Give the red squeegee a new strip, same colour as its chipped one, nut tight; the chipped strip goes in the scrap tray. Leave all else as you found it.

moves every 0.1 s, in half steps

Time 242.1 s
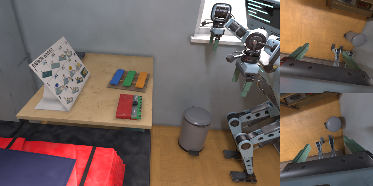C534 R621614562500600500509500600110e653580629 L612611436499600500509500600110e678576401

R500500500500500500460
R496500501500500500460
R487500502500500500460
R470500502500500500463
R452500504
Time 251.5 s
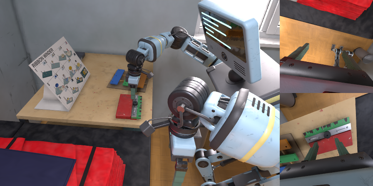C534 R498654474500600500487500401055e555588526 L527611335499600500505500600110e594575301

hold
R503508499500500500491
R503518497
R506534494
R509544493
R509544493
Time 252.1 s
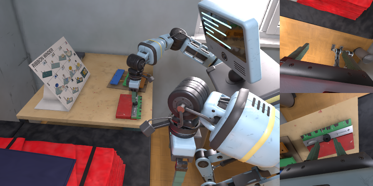C534 R499660473500600500487500401046e554591526 L527611335499600500505500600110e594575301

R506536496
R501528498
R500520500
R500512500
hold
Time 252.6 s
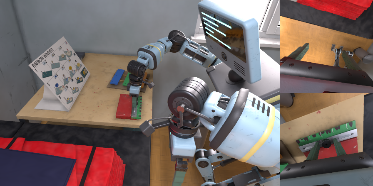C534 R500667472500600500487500401046e553594526 L527611335499600500505500600110e594575301

hold
R500500500500500500460
R500500500500500500460
R500500500500500500460
R500498500500500500471
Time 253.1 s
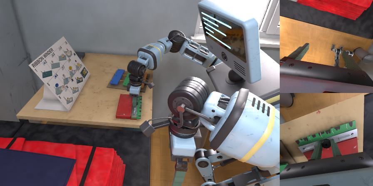C534 R500667472500600500487500401028e553594526 L527611335499600500505500600110e594575301

hold
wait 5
R500506500e499496496
R500514500500498500500
R500516500502484501500
R500518500502466501500
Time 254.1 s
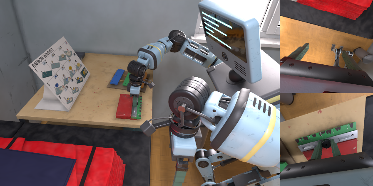C534 R500667472500600500494500400028e553593526 L527611335499600500505500600110e594575301

R500518500500446500500
R500518500500430500500
R500518500500410500500
R500518500500402500500e496518505
R500518500500426500500
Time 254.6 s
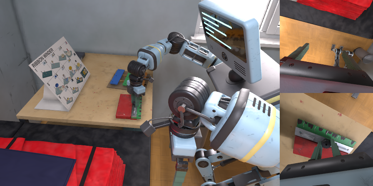C534 R500667472500600500561500421028e552596527 L527611335499600500505500600110e594576301

R500518500500458500500
hold
R500518500500494500500
hold
hold
R500508500
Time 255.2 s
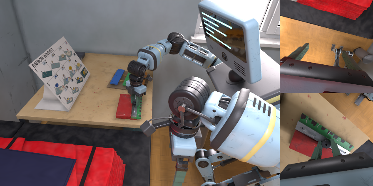C534 R500667472500600500570500429028e552597528 L527611335499600500505500600110e594576302

R500500500501492498500
R500498500500458500500
R500498500502422501500
R502498501502404501500e499510504
R501500503500400500500
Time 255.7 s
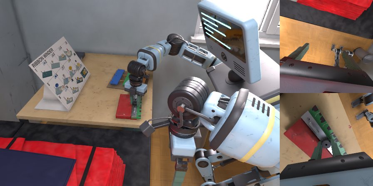C534 R500667472500600500595500469028e552599528 L527611335499600500505500600110e594576302

R500500500500398500500
R500500500500398500500e499506502
R500500500500400500500
R500500500499400502500
R500500500499398502500
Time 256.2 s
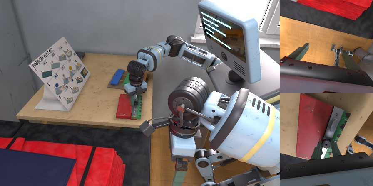C534 R500667472500600500581500558028e551602529 L527611335499600500505500600110e594576301

R500500500500398500500
R500500500499400502500e501506504
R500500500499398502500
R498500499499398502500
R500500500500398500500
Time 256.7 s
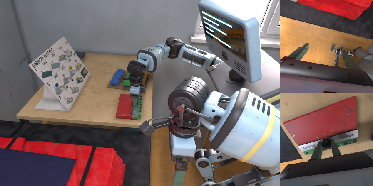C534 R500667472500600500500500600028e551605530 L527611335499600500505500600110e594575301

R500500500500400500500e499504502
R500500500500406500500
R500500500500440500500
R500498500500478500512
hold
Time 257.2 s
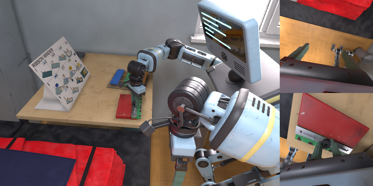C534 R500667472500600500441500581029e551606530 L527611335499600500505500600110e594576301

hold
hold
R500500500500508500500
R500500500500544500500
R501500498500584500500
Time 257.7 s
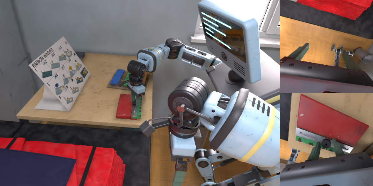C534 R500667472500600500452500588040e551606530 L527611335499600500505500600110e594575301

R501500498500604500500e501488498
R500500500500606500500
R499498502500606500500
R500502500500608500500e501488496
R498500499500608500500
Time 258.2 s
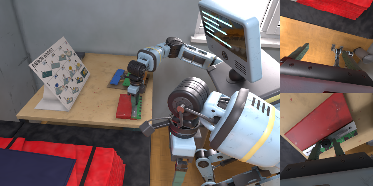C534 R500667472500600500546500589040e551603530 L527611335499600500505500600110e594575301

R500498500500608500500
R500498500500608500500e504486499
R500500500500608500500
R500500500500608500500
R500500500499606502500e503484497
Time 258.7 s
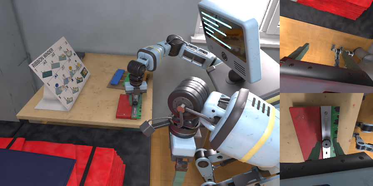C534 R500667472500600501600500509040e552600529 L527611335499600500505500600110e594575301

R500500500499606502500
R500500500498608499500
R500498500498608499500
R500500500500608500500e503482492
R501500498500608500500
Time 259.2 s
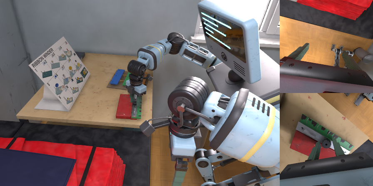C534 R500667472500600500562500422040e552596528 L527611335499600500505500600110e594576302

R500500500500608500500
R500502500500606500500e503484492
R500500500500606500500
R500498500498608499500
R500500500498608499500e504478489
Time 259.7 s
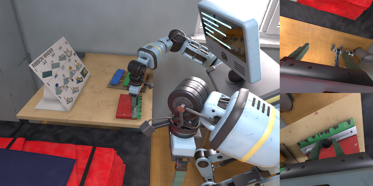C534 R500667472500600500468500405040e553592526 L527611335499600500505500600110e594576301

R500500500500608500500e500492494
R500500500500608500500
R499500502500608500500
R500498500500606500500e500500500
R501498498498606499500
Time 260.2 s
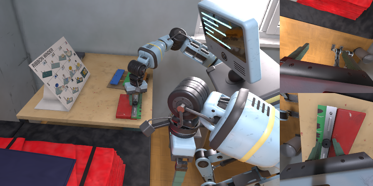C534 R500667472499600500403499475040e553590525 L527611335499600500505500600110e594575301

R500502500498600499500
R498500499500564500500
hold
R500500500
R501500503500500500460
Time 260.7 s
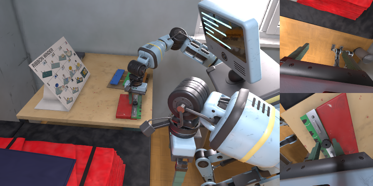C534 R500667472499600500403499523040e553589524 L527611335499600500505500600110e594575301

hold
R500500500
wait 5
R499502497
hold
hold
R500502500500456500500
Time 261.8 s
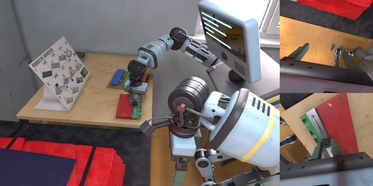C534 R500667472499600500402499520028e553589524 L527611335499600500505500600110e594575301

R500504500500412500500e491538518
R500504500500394500500
R500504500500392500500
R500504500500390500500
R500506500500390500500
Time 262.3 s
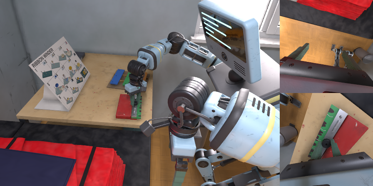C534 R500667472500600500429500430028e552596528 L527611335499600500505500600110e594575301

R500506500502392501500
R500506500502392501500e497510501
R500506500500392500500
R500506500500390500500
R500506500502390501500
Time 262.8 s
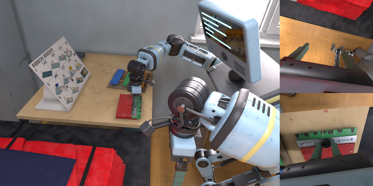C534 R500667472500600500520500402028e552600529 L527611335499600500505500600110e594576301

R500506500502392501500
R500506500502392501500e497512501
R500506500500392500500
R500506500500390500500
R500506500502390501500e499508502
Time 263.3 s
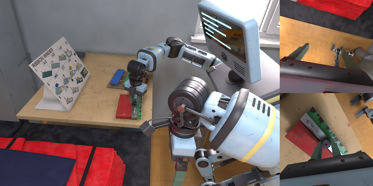C534 R500667472500600500593500463028e551604530 L527611335499600500505500600110e594576302

R500506500499392502500
R500506500499392502500
R500506500502392501500
R500506500502390501500e498506499
R500506500499390502500
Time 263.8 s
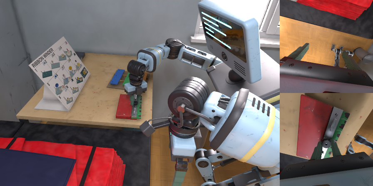C534 R500666472500600500581500558028e551606530 L527611335499600500505500600110e594575301

R500506500500392500500
R500506500500392500500
R500506500499390502500e501508504
R500506500500392500500
R500506500500392500500
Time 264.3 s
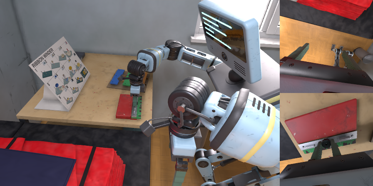C534 R500666472500600500496500600028e551608531 L527611335499600500505500600110e594575301

R500506500500392500500
R500506500500398500500e501504503
R500504500500434500500
R500504500500474500512
hold
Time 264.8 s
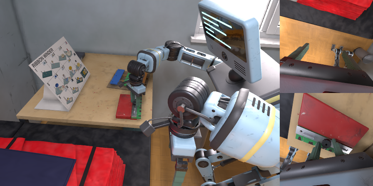C534 R500667472500600500440500580040e551609531 L527611335499600500505500600110e594575301

R500500500
hold
R500498500500508500500
R500500500500544500500
R500500500500584500500
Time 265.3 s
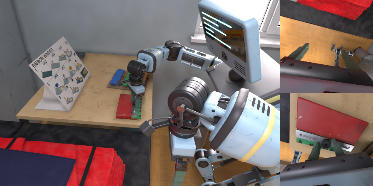C534 R500667472500600500459500591040e551609531 L527611335499600500505500600110e594575301

R500500500500604500500
R500500500500608500500e502492501
R500500500500608500500
R500500500500608500500
R500500500500608500500e501488498
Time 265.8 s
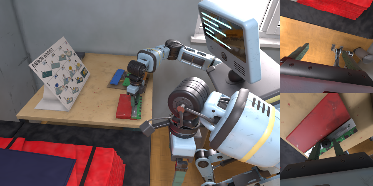C534 R500667472500600500555500584040e551608531 L527611335499600500505500600110e594576301

R500500500500608500500
R500498500500608500500
R500500500498606499500
R500500500498606499500e503488499
R500500500500608500500
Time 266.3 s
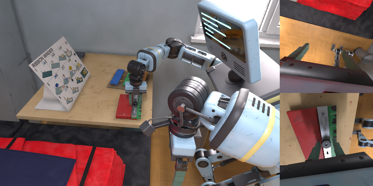C534 R500666472500600500600500500040e551605530 L527611335499600500505500600110e594576302

R500500500500608500500
R500502500500608500500
R500500500500608500500e501486496
R500500500500608500500
R500498500500606500500
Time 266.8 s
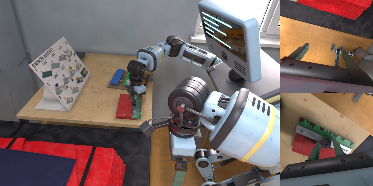C534 R500667472500600500554500416040e551602529 L527611335499600500505500600110e594575301

R500500500500606500500
R500500500500608500500e502484494
R500500500500608500500
R500500500500608500500
R500498500500608500500
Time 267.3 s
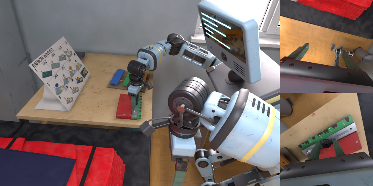C534 R500667472500600500458500409040e552599528 L527611335499600500505500600110e594576302

R500500500498606499500e502484494
R500500500498606499500
R500500500500608500500
R500500500500608500500
R498500499500608500500
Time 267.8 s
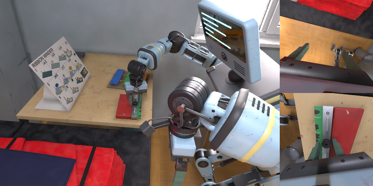C534 R500667472499600500401499485040e553595527 L527611335499600500505500600110e594576302

R500500500500600500500e502480488
R500500500498564499500
hold
hold
R500500500500500500460
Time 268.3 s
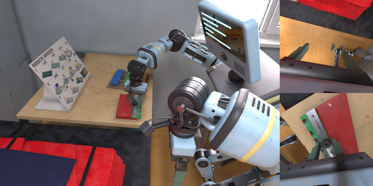C534 R500667472500600500403500523040e553592526 L527611335499600500505500600110e594576302

hold
hold
hold
hold
hold
R500500500502454501500
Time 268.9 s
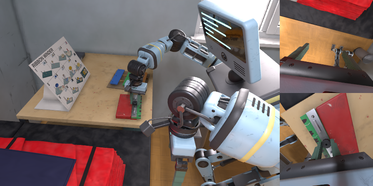C534 R500667472500600500402500520027e553592526 L527611335499600500505500600110e594576302

R500500500502410501500
R500500500502394501500
R500502500502394501500e497512503
R500502500502392501500
R500502500502392501500
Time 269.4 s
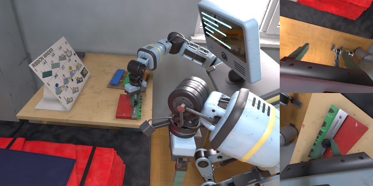C534 R500667472500600500429500430027e552596528 L527611335499600500505500600110e594575301

R500502500502392501500
R500502500499392502500
R500502500499392502500e497512503
R500502500499392502500
R500502500499392502500
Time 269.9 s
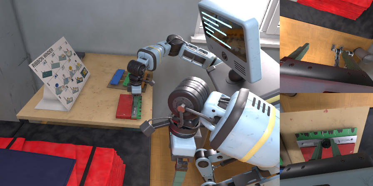C534 R500667472500600500520500402027e552600529 L527611335499600500505500600110e594575301

R500502500499392502500
R500502500499392502500e501508504
R500502500499394502500
R500502500500394500500
R500502500500392500500
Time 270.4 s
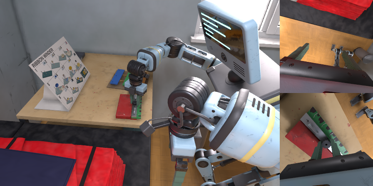C534 R500667472500600500593500463027e551604530 L527611335499600500505500600110e594576302

R500502500499392502500e501506504
R500502500499392502500
R500502500500392500500
R500502500500392500500
R500502500499392502500e501508504
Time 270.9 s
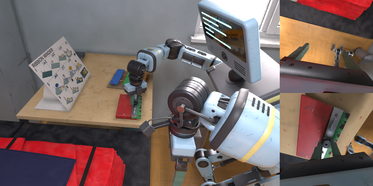C534 R500666472500600500581500559027e551606530 L527611335499600500505500600110e594575301

R500502500499392502500
R500502500500392500500
R500502500500394500500
R500502500499392502500e499506502
R500502500500392500500
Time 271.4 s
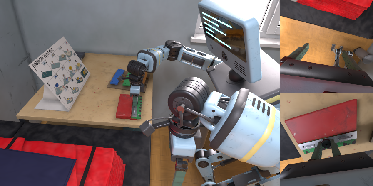C534 R500666472500600501495499600027e551608530 L527611335499600500505500600110e594575301

R500502500500392500500
R500502500500400500500e501502503
R500502500500436500500
R500500500500476500513
hold
